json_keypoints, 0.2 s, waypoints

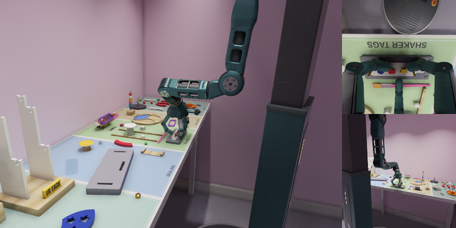R 332 2 15, 0 0 -100, 18 98 0, 40, tips 0 -28 136, 24 14 137, -24 14 137. Base. Camera -215 845 428, 54 -79 -30, -82 -58 3
{"arm": {"points": [331.8, 2.0, 134.8, 326.8, -27.6, 14.8, 337.4, 31.1, 14.7], "thumb": [0.0, -28.3, 136.4], "index": [24.1, 13.9, 136.7], "middle": [-24.5, 14.1, 136.8]}, "base": [0.0, 0.0, 0.000]}

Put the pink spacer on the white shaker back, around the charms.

{"arm": {"points": [332.0, 3.4, 134.7, 327.0, -26.2, 14.7, 337.6, 32.6, 14.6], "thumb": [0.0, -28.8, 137.3], "index": [23.7, 13.9, 136.6], "middle": [-23.7, 13.7, 136.7]}, "base": [0.1, 0.0, 0.000]}
